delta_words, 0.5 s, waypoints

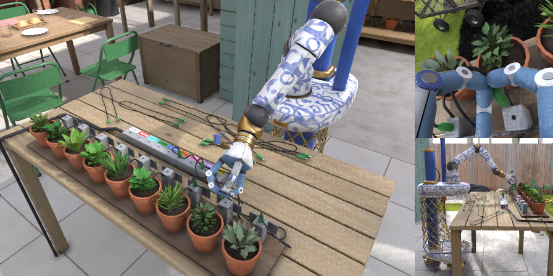R 29 584 559, -42 46 -78, -25 77 59, 0, tips 0 -4 133, 11 6 133, -7 5 132. Base. Camera 736, -1 58 81, 100 1 0

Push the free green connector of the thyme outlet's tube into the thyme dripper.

R down 6 tipaway 0 open 1t500503498i496497497m503498498 B499500500
